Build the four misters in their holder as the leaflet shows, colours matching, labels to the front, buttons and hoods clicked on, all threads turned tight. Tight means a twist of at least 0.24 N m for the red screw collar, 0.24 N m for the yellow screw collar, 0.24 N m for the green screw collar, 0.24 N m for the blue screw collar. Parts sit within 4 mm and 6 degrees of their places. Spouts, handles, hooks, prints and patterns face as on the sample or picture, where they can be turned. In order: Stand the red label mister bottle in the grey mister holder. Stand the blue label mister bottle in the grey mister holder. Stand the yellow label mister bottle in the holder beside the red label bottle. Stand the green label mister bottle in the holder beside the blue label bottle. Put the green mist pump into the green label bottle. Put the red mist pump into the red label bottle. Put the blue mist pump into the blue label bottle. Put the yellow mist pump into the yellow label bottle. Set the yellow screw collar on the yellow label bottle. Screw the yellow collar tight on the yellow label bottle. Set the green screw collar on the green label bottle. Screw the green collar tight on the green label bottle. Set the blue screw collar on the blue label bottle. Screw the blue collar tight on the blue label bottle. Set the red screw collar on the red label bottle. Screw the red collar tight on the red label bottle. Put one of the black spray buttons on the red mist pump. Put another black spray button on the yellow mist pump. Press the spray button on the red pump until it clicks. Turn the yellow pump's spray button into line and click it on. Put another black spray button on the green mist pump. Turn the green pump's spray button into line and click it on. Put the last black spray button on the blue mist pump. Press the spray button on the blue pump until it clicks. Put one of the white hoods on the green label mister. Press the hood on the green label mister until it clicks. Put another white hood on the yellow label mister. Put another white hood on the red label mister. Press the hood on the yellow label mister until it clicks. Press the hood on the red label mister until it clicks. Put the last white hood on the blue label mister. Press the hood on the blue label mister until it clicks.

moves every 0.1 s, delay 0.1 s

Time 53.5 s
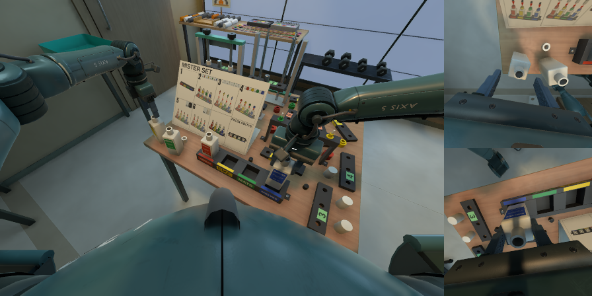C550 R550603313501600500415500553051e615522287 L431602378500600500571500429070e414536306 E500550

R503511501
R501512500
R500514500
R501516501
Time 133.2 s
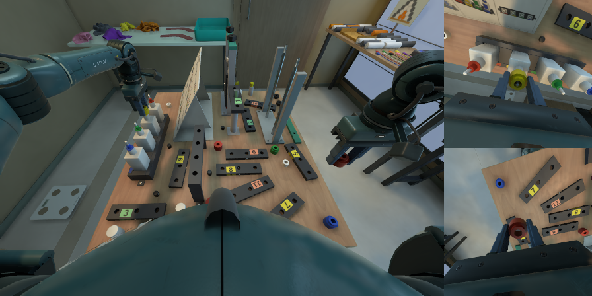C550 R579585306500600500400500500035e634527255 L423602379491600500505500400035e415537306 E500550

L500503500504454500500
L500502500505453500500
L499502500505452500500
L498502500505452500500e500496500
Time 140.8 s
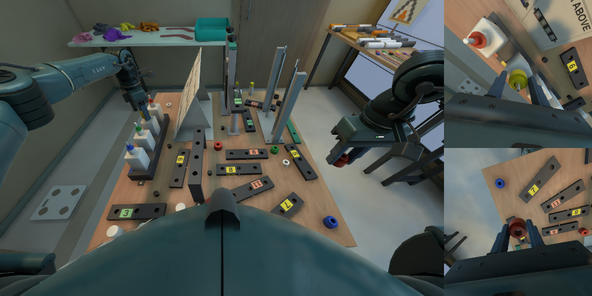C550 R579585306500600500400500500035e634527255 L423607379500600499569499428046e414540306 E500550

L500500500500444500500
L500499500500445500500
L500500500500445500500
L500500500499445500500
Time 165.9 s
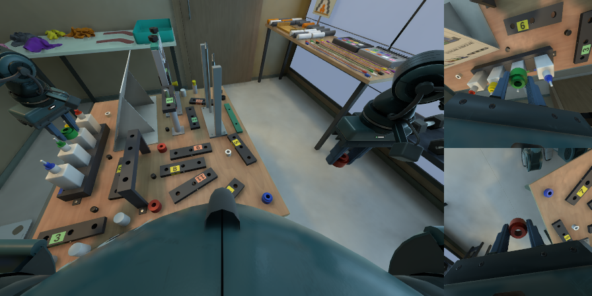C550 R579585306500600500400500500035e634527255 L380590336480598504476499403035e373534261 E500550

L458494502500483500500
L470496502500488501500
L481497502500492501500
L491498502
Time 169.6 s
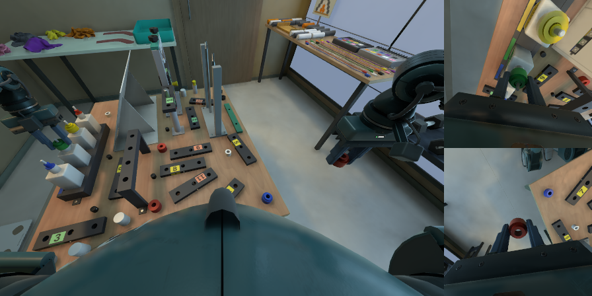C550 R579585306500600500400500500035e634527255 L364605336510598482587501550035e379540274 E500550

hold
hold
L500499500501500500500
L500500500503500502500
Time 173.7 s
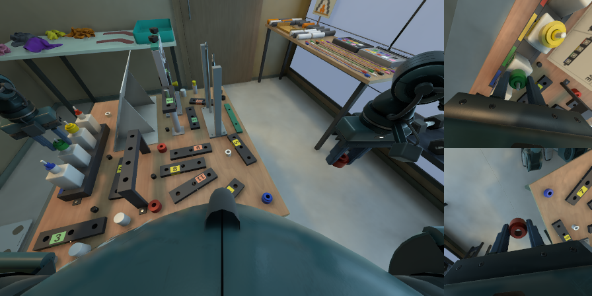C550 R579586306500600500400500500035e634528255 L364606336500600499586500551035e373540263 E500550

L501501501501555500500
L501501500501555500500
L501501500501555500500
L500501500501555500500
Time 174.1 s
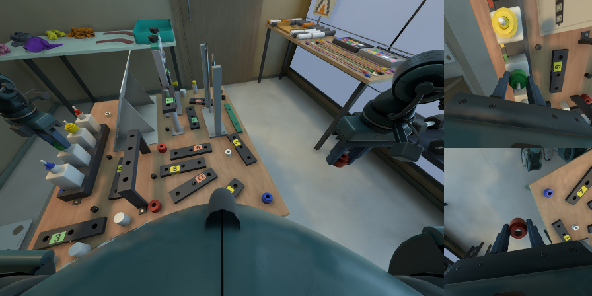C550 R579585306500600500400500500035e634528255 L364606336500600499596500473035e374539263 E500550

L500501500501555499500
L500501500500555499500
L501500500500556499500e500498500
L501500500500556500500
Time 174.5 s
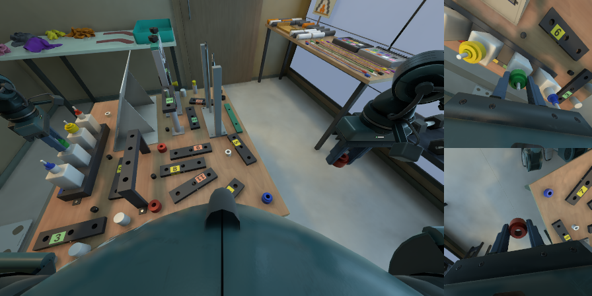C550 R579585306500600500400500500035e634528255 L364606336500600500549500413035e373540263 E500550

L501500501501556500500
L501500501501555499500
L500500500500555499500
L501500500500555500500
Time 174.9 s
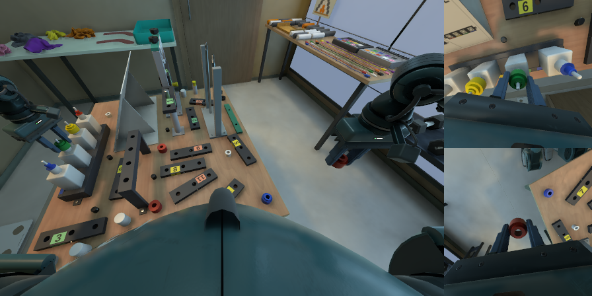C550 R579586306500600500400500500035e634528255 L364607336499600500471500404035e373541263 E500550

L501500500500555500500
L500501500500552500511
L500501500500533499500
hold
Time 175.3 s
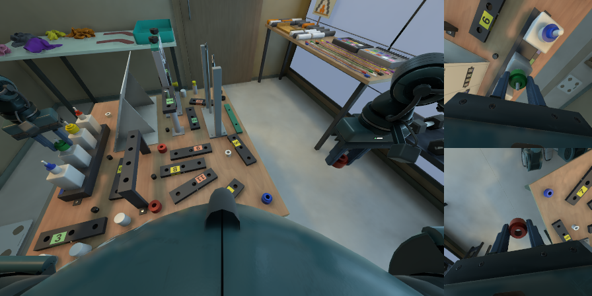C550 R579586306500600500400500500035e634528255 L364607336500600500412500452038e373541263 E500550

L500500500500502500500
Re499500500 L500500500500497500500e500496500
L500500500500478500500
L500499500500458500500
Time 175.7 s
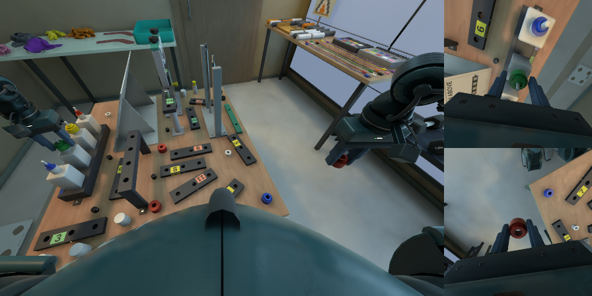C550 R579586306500600500400500500035e634527255 L364607336500600500408500461046e374540263 E500550

L500499499500448500500
L500500500500446499500
L499501500500445499500
L500501500499445499500
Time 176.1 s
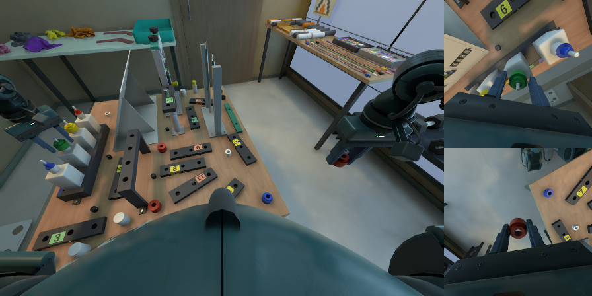C550 R579585306500600500400500500035e634527255 L364606336500600500452500412046e373540263 E500550

L500500500500446499500e499498500
L500499500500445500500
L500499500500445500500
L500500500499446499500
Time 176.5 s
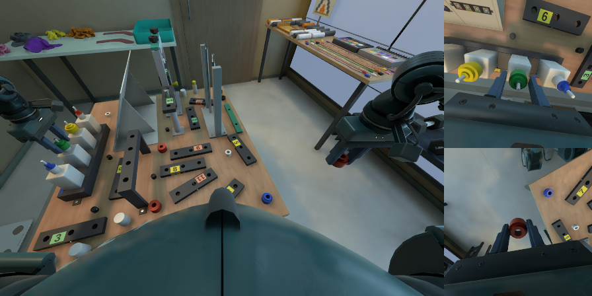C550 R579586306500600500400500500035e634527255 L364607336500600500529500404046e373540263 E500550

L500500500500446499500
L500501500500446500500
Re500500499 L500501500500446500500e500497500
L500500500500446499500
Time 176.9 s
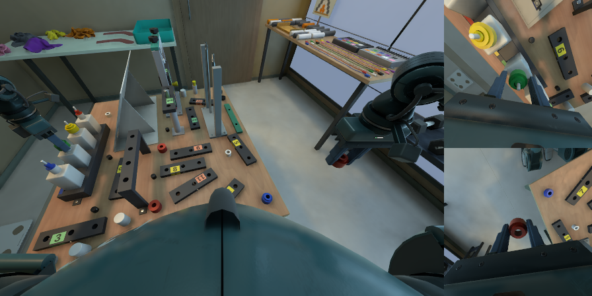C550 R579586306500600500400500500035e634527255 L364607336500600500588500453046e373540263 E500550

L500499500500446499500
L500500499499445499500
L500500500499445500500
L500500500499445500500
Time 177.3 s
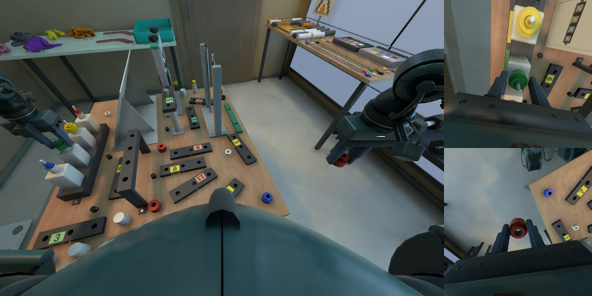C550 R579585306500600500400500500035e634526255 L364606336501600500596499529046e373539263 E500550

L500500500500446500500
L500500500500446499500e501498500
Re500503501 L500500500500445499500
L500500500500444499500
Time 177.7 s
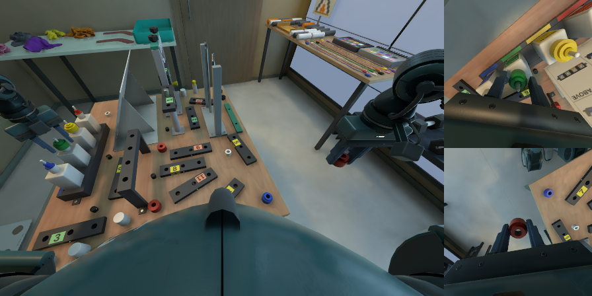C550 R579585306500600500400500500035e634526255 L364606336500600500547500588046e373539263 E500550

L500500500499445500500
L500499500499445500500
L500500500500445500500e501497500
L500500500500445499500
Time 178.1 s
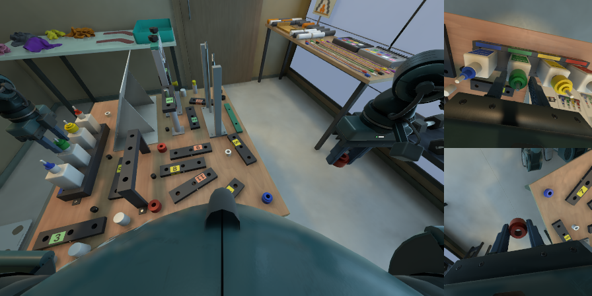C550 R579585306500600500400500500035e634527255 L364606336500600500470500595046e373539263 E500550

L500500500500446499500
L500501500500450499500
L500500500500468500500
L500500500500487500500
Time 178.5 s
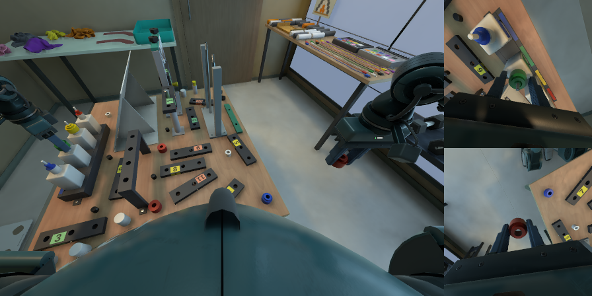C550 R579586306500600500400500500035e634527255 L364607336500600500412500548046e373540263 E500550

hold
hold
L500500500500501500460
L499500499500504500460
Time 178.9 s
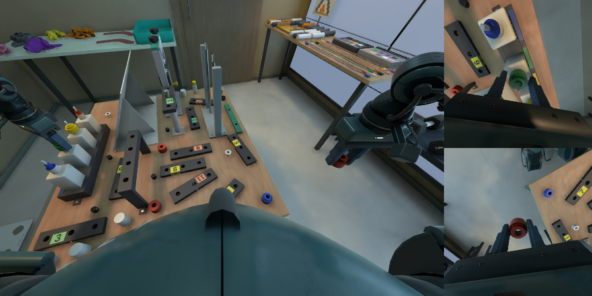C550 R579586306500600500400500500035e634527255 L364607336500600500407500537046e373540263 E500550

L499500499500522500460
L500500499500542500465
L500500499500552501500
Re500500499 L500500500500554501500e500497501
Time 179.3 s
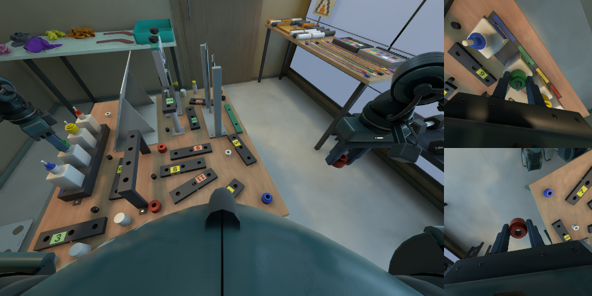C550 R579586306500600500400500500035e634527255 L364607336501600500429500570034e373540263 E500550

L500500500500554501500
L500501500500554501500
L500501500500555501500
L500501500500556501500
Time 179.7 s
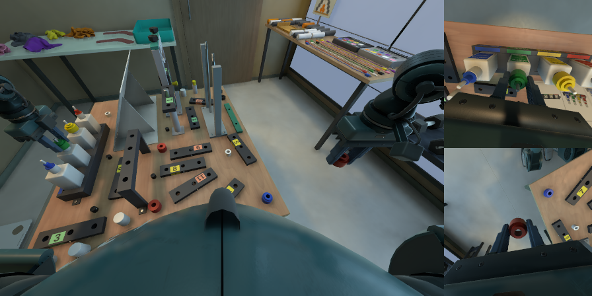C550 R579585306500600500400500500035e634527255 L364606336500600500499500600034e373539263 E500550

L500501500501555501500
L500500500501555500500
L499500500501555500500
L500500501501555501500e500499500
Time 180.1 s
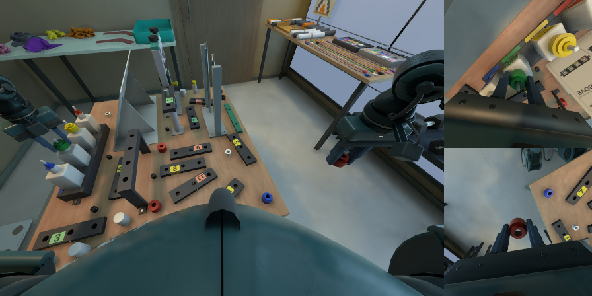C550 R579585306500600500400500500035e634527255 L364606336501600500571500570034e373539263 E500550

Re501504500 L500500501501554501500
L500500501501554500500
L500501500501554500500
L500501501501555500500e499498499
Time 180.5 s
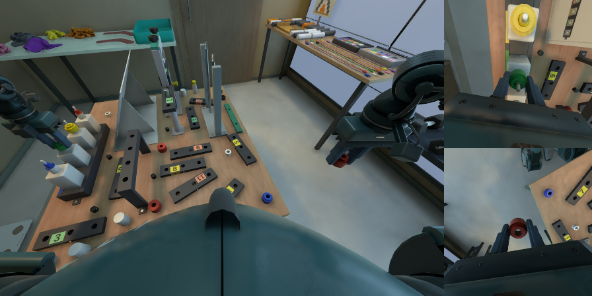C550 R579585306500600500400500500035e634528255 L364606336500600499600500500034e373540263 E500550

L500501500501555500500
L500501501501555500500
L501501500501554500500
L501501500500555500500
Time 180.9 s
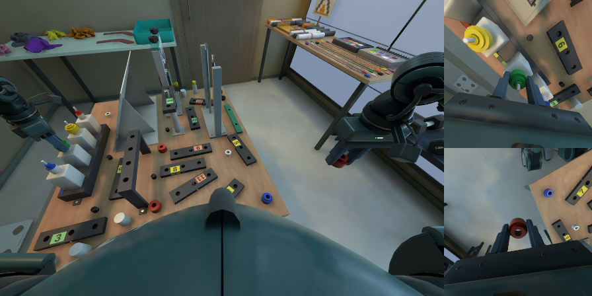C550 R579586306500600500400500500035e634528255 L364607336500600500571500429034e373540263 E500550

L501501500500556500500
L501501500500555500500
L500500500500555499500e499498499
L500500500500555499500
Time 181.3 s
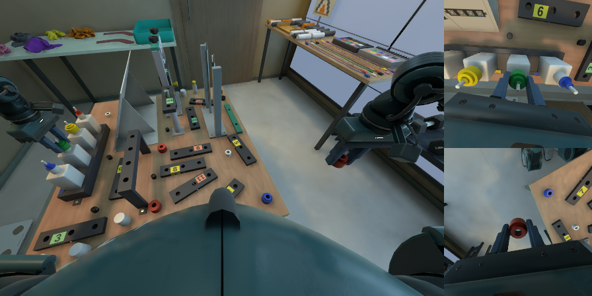C550 R579586306500600500400500500035e634528255 L364607336499600500499500400034e373541263 E500550

L501500501500554499500
L501500500500555500500
L501500500501555500500
L500501500501551500512
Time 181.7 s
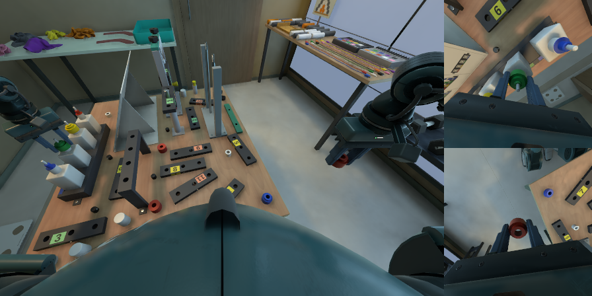C550 R579586306500600500400500500035e634528255 L364607336499600500428500430034e373541263 E500550

L500501500500532500500
hold
L500500500500502499500
L500500500500497499500
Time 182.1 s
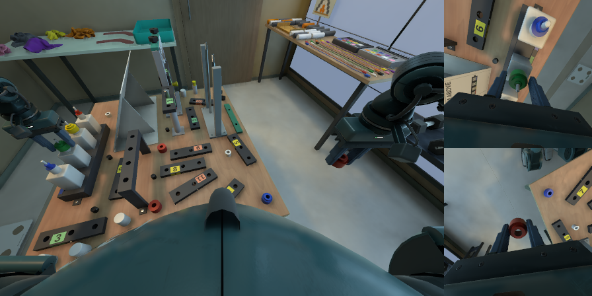C550 R579586306500600500400500500035e634528255 L364608336500600500407500463046e373541263 E500550

Re500500499 L500500500500478500500e500496501
L500500500499458500500
L500499500500448499500
L500500500500446499500
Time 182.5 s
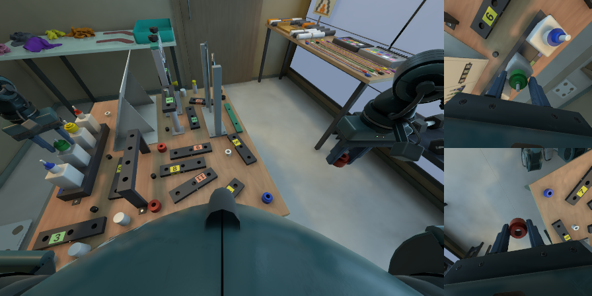C550 R579585305500600500400500500035e634527255 L364607336500600500429500430046e373539263 E500550

L500500499499446500500
L500500500499445500500
L500500500500446499500
L500500500500447499500
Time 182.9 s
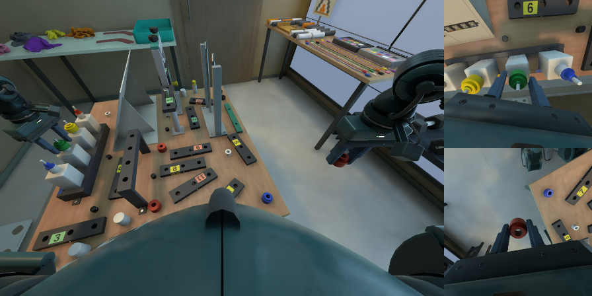C550 R579585306500600500400500500035e634527255 L364607336500600500499500400046e373540263 E500550

L500500500500446499500e499498500
L500500500500446500500
L500500500500445500500
L500500500499445500500
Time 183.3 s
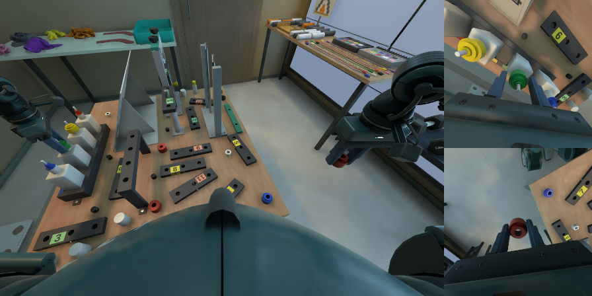C550 R579586306500600500400500500035e634527255 L364608336500600500570500428046e373540263 E500550

L500500500500446499500
L500500500500446499500
Re500501500 L500500499500446499500e500497500
L500500500499445500500
